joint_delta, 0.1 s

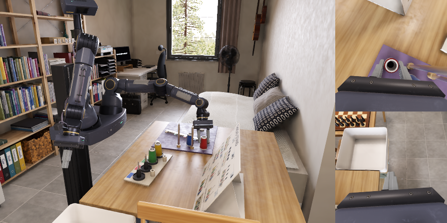R joints -11 26 -76 131 5 -5 26, 227 -543 955, 6 -53 -85, -99 -10 0, 0. L joints 4 87 44 28 -43 62 -57, 721 18 875, 16 -44 -88, -94 -34 0, 39. Torso joints 575. Base. Camera 865 -1249 1465, -26 91 -31, 96 28 0

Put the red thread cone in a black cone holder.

R501500500500500500500501 L497488499507502506507488 B500500500
